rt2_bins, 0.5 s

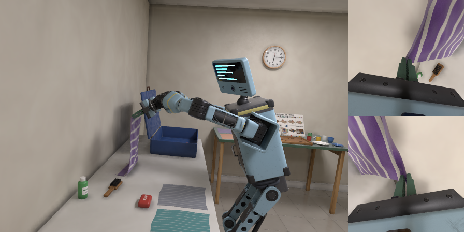R 748 -138 403, 85 -2 -53, 53 0 85, 6. L 749 99 405, 85 0 -53, -53 -1 -85, 3. Base. Camera 379 1594 662, 8 -98 -16, -99 -9 6

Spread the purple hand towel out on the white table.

0 92 128 87 128 137 128 238 92 129 87 128 134 128 243 128 128 128
